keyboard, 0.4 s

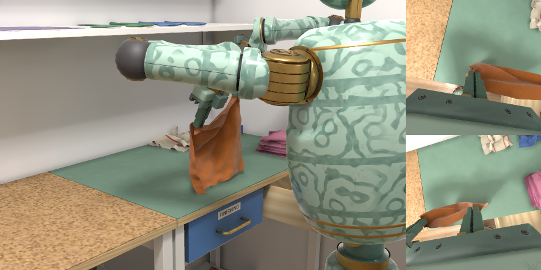R 104 234 1477, -35 89 30, 64 0 76, 2. L -11 298 1335, -34 89 29, 65 0 76, 2. Base. Camera 1312, 0 24 97, 100 0 0

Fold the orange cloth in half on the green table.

R> d13 f11 w21 z2 L> d13 f10 w20 x2
